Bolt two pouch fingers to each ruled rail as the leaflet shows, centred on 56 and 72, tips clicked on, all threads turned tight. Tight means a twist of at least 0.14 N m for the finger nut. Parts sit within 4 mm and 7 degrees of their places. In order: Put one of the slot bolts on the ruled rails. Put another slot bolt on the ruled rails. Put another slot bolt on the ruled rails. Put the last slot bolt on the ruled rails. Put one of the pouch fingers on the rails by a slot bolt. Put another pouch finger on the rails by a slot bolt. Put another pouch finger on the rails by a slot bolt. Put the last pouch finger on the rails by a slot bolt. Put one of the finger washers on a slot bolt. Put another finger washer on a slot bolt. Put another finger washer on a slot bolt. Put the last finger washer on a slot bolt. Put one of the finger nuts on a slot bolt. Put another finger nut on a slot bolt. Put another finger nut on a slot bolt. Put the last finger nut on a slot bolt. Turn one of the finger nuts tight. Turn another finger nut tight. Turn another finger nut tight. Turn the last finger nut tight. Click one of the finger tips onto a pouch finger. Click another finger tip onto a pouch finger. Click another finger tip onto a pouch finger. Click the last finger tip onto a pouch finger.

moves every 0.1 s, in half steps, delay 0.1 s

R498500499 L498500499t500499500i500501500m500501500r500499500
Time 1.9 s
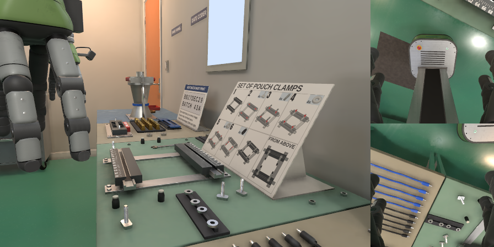C510 R464512311500600500433500574126t518426647i518574647m482574647r482426647e392464337 L417512427500600500567500426126t518574647i518426647m482426647r482574647e342464411

R511502516t500506500i500494500m500494500r500506500 L493500512500486500500t500494500i500506500m500506500r500494500
R531504545500498500500t500512500i500489500m500489500r500511500 L484500533500466500500t500488500i500512500m500512500r500488500
R552506572500496500500t500511500i500489500m500489500r500511500 L477500552500448500500t500489500i500511500m500511500r500488500
R567506593501494498500t500509499i500490499m500490499r500510499e555512491 L473502566500434500500t500491500i500511500m500511500r500489500e505502508
R575508603501494498500t500506500i500489500m500489500r500511500 L473502575500426500500t500494500i500511500m500511500r500489500
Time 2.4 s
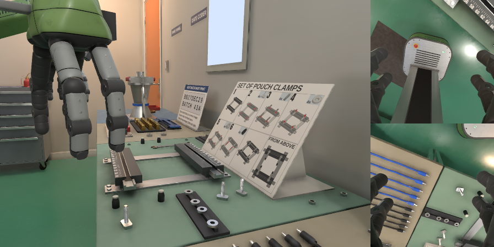C510 R470512319499600500432500573111t518437647i518563647m482563647r482437647e396464336 L415511433500600500581500442110t518563647i518437647m482437647r482563647e341465412

R578508607501494498500t500505500i500489500m500489500r500511500 L473502578500424500500t500495500i500511500m500511500r500489500
R577506604501494498500t500505500i500488500m500488500r500512500 L474498580502424501500t500495500i500511500m500511500r500489500
R572506601503494499500t500507500i500489500m500489500r500511500 L472500579502426501500t500493500i500511500m500511500r500489500
R561504584503496499500t500508500i500489500m500489500r500511500 L468500579502426501500t500492500i500511500m500511500r500489500
R545504563501496498500t500508500i500488500m500488500r500512500 L464502577502424501500t500492500i500511500m500511500r500488500
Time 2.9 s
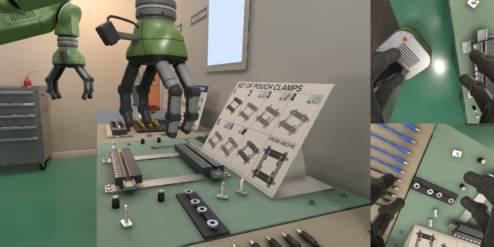C510 R492515348499600499428500569082t518448647i518545647m482545647r482455647e414464338 L408512456500600499599500513081t518552647i518455647m482455647r482545647e342466416

R525502536t500508500i500488500m500488500r500512500 L459502574502424501500t500491500i500512500m500512500r500488500
R508500514t500509500i500488500m500488500r500512500 L454502570502426501500t500491500i500512500m500512500r500488500
Rt500509500i500488500m500488500r500512500 L446502568502426501500t500491500i500512500m500512500r500488500
Rt500511500i500493500m500493500r500507500 L441504565502426501500t500490500i500507500m500507500r500494500
Rt500512500i500494500m500494500r500506500 L436506562500426500500t500488500i500506500m500506500r500494500
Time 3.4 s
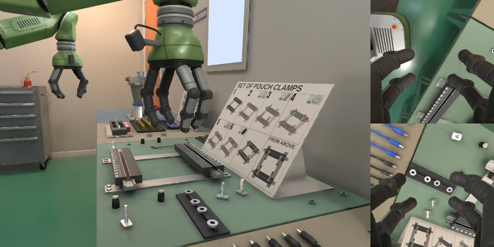C510 R497515355500600500427500568051t518461647i518528647m482528647r482472647e421463340 L396512475500600500568500573051t518538647i518472647m482472647r482528647e342469421

Rt500512500i500496500m500496500r500504500 L433506562500424500500t500488500i500504500m500504500
Rt500505499i500491498m500491498r500509498 L429506562502424501500t500494499i500510498m500510498r500490498
Rt500519494i500470488m500470488r500530488 L427504561502426501500t500481493i500530488m500530488r500470488
Rt500504500i500501500m500501500r500499500 L425506560502426501500t500498499i500502499m500502499r500498499
Rt500511497i500490496m500490496r500510496 L424506561502424501500t500501501i500491502m500491502r500509502
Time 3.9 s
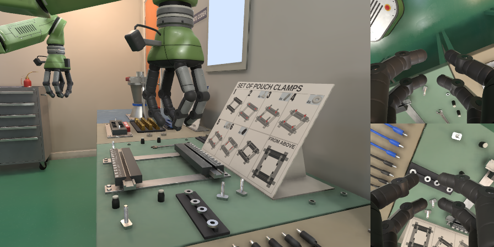C510 R497515355500600500427500568011t518482644i518508642m482508642r482492642e421463340 L379514492501600499506501600010t518518644i518492642m482492642r482508642e340472426

Rt500494503i500516505m500515505r500485505 L424504561502426501500r500516505
L424504559502428501500
L435504549502440501500i500497501
L450502535500454500500
L470500519500472500500
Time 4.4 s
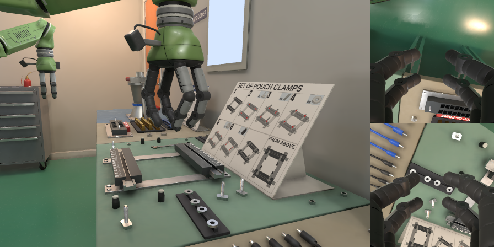C510 R497515355500600500427500568028t518478647i518522646m482521646r482479646e421463340 L362515506501600500450500587030t518523646i518477646m482477646r482523646e337474434

L487500506
hold
hold
hold
hold
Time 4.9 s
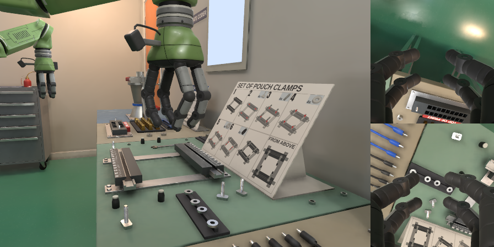C510 R497515355500600500427500568030t518477647i518523646m482522646r482478646e421463340 L358515508501600500440500580031t518523646i518477647m482477646r482523646e337474436

hold
hold
R498500496 L498500496
R496500495 L496500495
hold
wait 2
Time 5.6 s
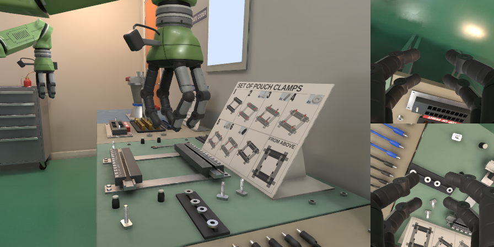C510 R497515355500600500427500568030t518477647i518523646m482522646r482478646e421463340 L358515508501600500440500580031t518523646i518477647m482477646r482523646e336474436

B501500499
B506501494
B515503485
B525505475
L502504504499500502500 B534507465
L504504505 B542508458
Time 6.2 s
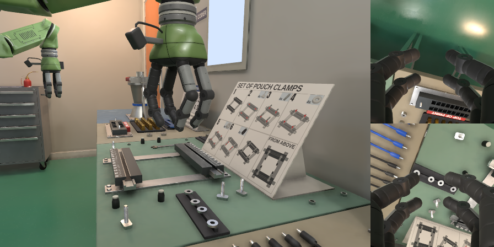C510 R499515353500600500429500571030t518477647i518523646m482522646r482478646e424463342 L366515511501600500443500582031t518523646i518477647m482477646r482523646e343474441

R501502503 B548508452
B552508448
B554509445
B554509445
B551509448
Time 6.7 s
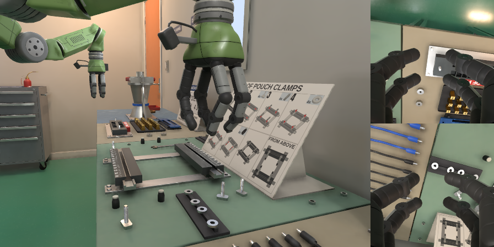C510 R513515347500600500443500582030t518477647i518523646m482522646r482478646e436463348 L410515526500600500458500591031t518523646i518477647m482477646r482523646e374474460

B547508453
B541507459
B533506466
B524505475
B514503485
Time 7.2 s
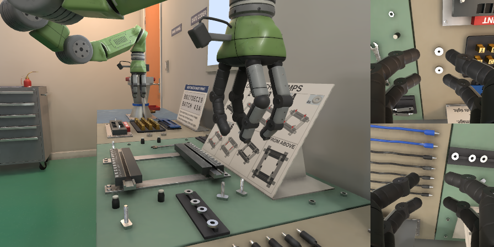C510 R523515338500600500456500590030t518477647i518523646m482522646r482478646e449463352 L449515531500600500473500596031t518523646i518477647m482477646r482523646e406474472

hold
hold
hold
hold
hold
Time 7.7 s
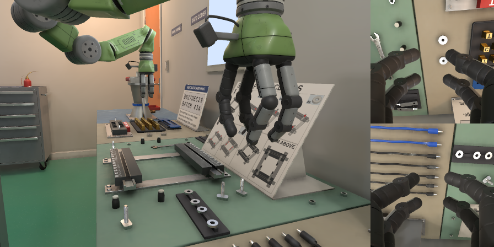C510 R525515335500600500460500591030t518477647i518523646m482522646r482478646e450463352 L458515531500600500476500597031t518523646i518477647m482477646r482523646e411474474

hold
hold
hold
hold
hold
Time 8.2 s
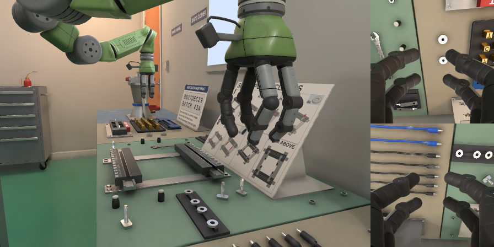C510 R526515336500600500460500591030t518477647i518523646m482522646r482478646e451463352 L459516531500600500476500597031t518523646i518477647m482477646r482523646e411474474

hold
R498506500e502508500 L498506500e502508502
R500522500e502522500 L500522500e502522502
R500538500e502538500 L500540500e502538500
R500550500e502546500 L500550500e500546500
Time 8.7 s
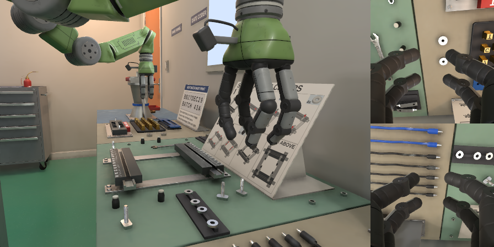C510 R525517336500600500460500591030t518477647i518523646m482522646r482478646e451465352 L458517531500600500476500597031t518523646i518477647m482477646r482523646e411476474

R498556500e500550500 L498554500e500552500
R496552499e500550500 L496550497e500550500
R496544499e500548500 L496544497e500546500
R498532500e502540500 L498534500e502540502
R500516500e504524501 L500518500e504524503
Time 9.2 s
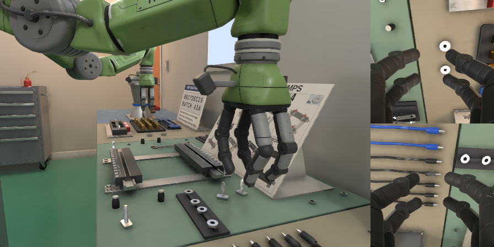C510 R525531336500600500459500591030t518477647i518523646m482522646r482478646e451478352 L458531531500600500476500597031t518523646i518477647m482477646r482523646e411489474

hold
hold
hold
hold
hold
E511498
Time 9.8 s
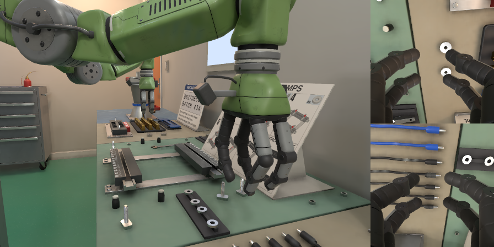C510 R526533336500600500460500591030t518477647i518523646m482522646r482478646e451481352 L459533531500600500476500597031t518523646i518477647m482477646r482523646e411492474

E530494
E545491
E542491
L496498499
hold
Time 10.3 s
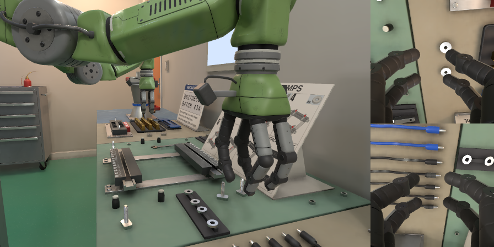C510 R526533336500600500460500591030t518477647i518523646m482522646r482478646e451481352 L459533531500600500476500597031t518523646i518477647m482477646r482523646e411492474

hold
hold
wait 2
R498500499500504500500t500501500
R499504510500518500500t500505500i500496500m500496500r500504500
R501508522500536500500
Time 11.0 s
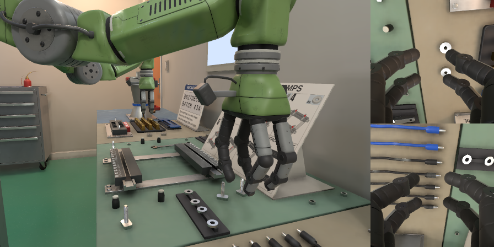C510 R526533336500600500460500592030t518477647i518523646m482522646r482478646e451481352 L458533531500600500476500597031t518523646i518477647m482477646r482523646e411491474

R502512532500554500500i500496500
R502516539500566500500t500507497i500491497m500491497r500509497
R502516543501570498500t500500499i500498500m500499500r500501500
R500516542500572500500t500499501
R498516542500572500500i500503502
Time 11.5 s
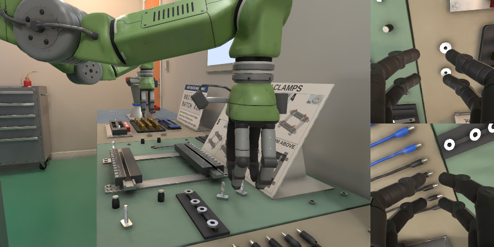C510 R526536343500600500501500600015t518485645i518516645m482515645r482485645e450480355 L458533531500600500476500597031t518523646i518477647m482477646r482523646e411491474

R496516541501570498500t500499501
R494518542501570498500
R496516543501572498500
R493518544502572501500
R493516546502570501500
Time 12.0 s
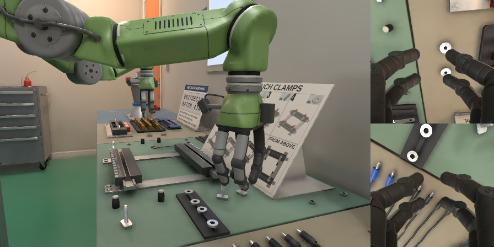C510 R526541355500600499561501579020t518482647i518518647m482518646r482482646e449479358 L458533531500600500476500597031t518523646i518477647m482477646r482523646e411491474

R493516546500570500500
R492516548501572498500
R490516547501572498500e496512511
R489516549502570501500e496514511
R489516549502568501500e501506511
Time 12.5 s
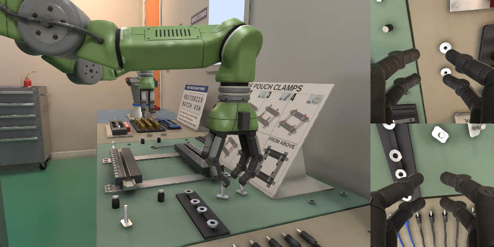C510 R525545367500600499597500526020t518482647i518518647m482518646r482482646e448478360 L458533531500600500476500597031t518523646i518477647m482477646r482523646e411492474

R492514548501564498500e501496511
R493512538501552498500e501498509
R495508526500536500500
R495504513502520501500
hold
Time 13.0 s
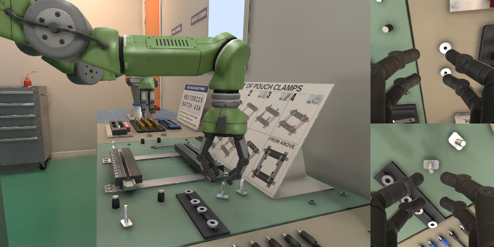C510 R523549379500600499595500470020t518482647i518518647m482518646r482482646e448479363 L458533531500600500476500597031t518523646i518477647m482477646r482523646e411492474

hold
hold
hold
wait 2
R501498498
hold
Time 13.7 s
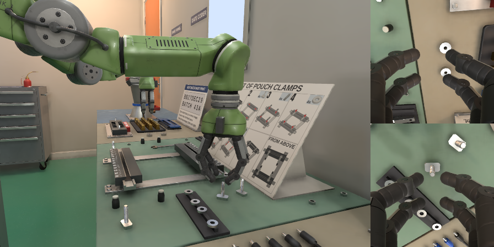C510 R522550380500600500594500467020t518482647i518518647m482518646r482482646e448479363 L458533531500600500476500597031t518523646i518477647m482477646r482523646e411492474

hold
hold
R497518497
R496534494
R496540494
R498532495
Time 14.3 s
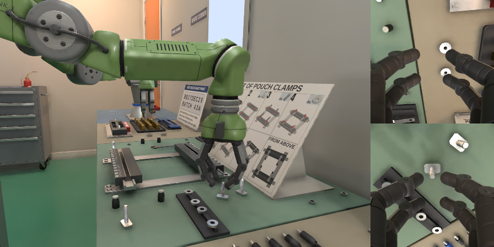C510 R522553379500600500594500467020t518482647i518518647m482518646r482482646e448480363 L458533531500600500476500597031t518523646i518477647m482477646r482523646e411492474

R499520497
R498506499
hold
hold
hold
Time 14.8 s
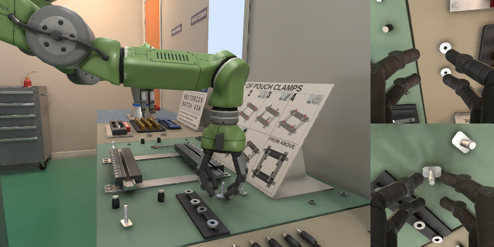C510 R522558379500600500594500467020t518482647i518518647m482518646r482482646e448482363 L458533531500600500476500597031t518523646i518477647m482477646r482523646e411492474

Rt500506500i500494500m500496500r500504500
hold
Rt500506500i500494500m500496500r500504500
Rt500506499i500494499m500496500r500504500
Rt500506500i500494500m500496500r500504500
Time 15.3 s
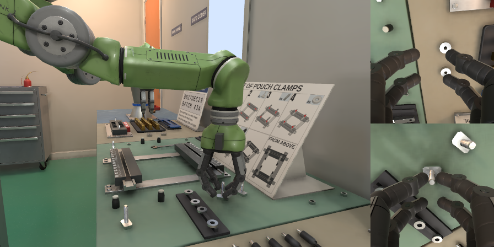C510 R522558379500600500594500467008t518489647i518512647m482514646r482486646e448482363 L458533531500600500476500597031t518523646i518477647m482477646r482523646e411492474

Rt500501500i500497500m500495500r500504500
Ri500500499m500495500r500505500
Rm500495500r500505500
Rt500500499m500495500r500505500
Rt500503499i500497499m500499499r500501499
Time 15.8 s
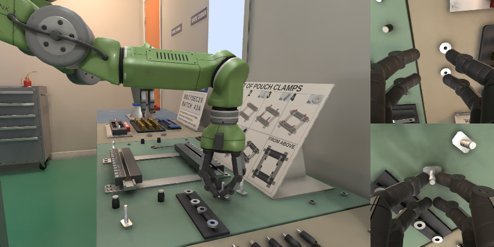C510 R522558379500600500594500467006t518490647i518512647m482508647r482492647e448482363 L458533531500600500476500597031t518523646i518477647m482477646r482523646e411492474

Rt500506498i500491497m500494497r500505497
Rt500506498r500506497
Rt500504498i500493498m500496498r500504498
Rm500496498r500504498
Rt500505498
hold
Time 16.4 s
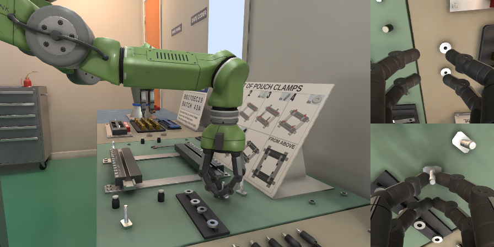C510 R522558379500600500594500467004t518491647i518511647m482506646r482493646e448482363 L458533531500600500476500597031t518523646i518477647m482477646r482523646e411492474

R499486502500504500500i500493497r500505498
R499462504500508500500m500495498
R497454514500522500500i500492497
R496468530500546500500
R495484545500564500500
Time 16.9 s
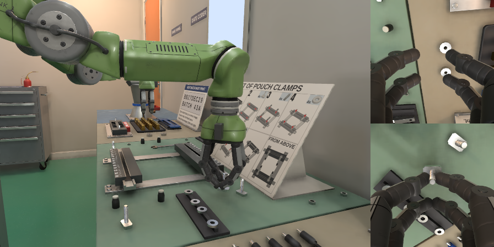C510 R522553380500600500593500463003t518491647i518510647m482506646r482493646e448479363 L458533531500600500476500597031t518523646i518477647m482477646r482523646e411492474

R498492550500570500500t500506498m500494498r500506498e509494516
R498494550500568500500i500491496m500494497e511504517
R498496548500566500500e511500517
R499494540502558501500r500506497e512492515
R498496529502544501500t500506497e511490512
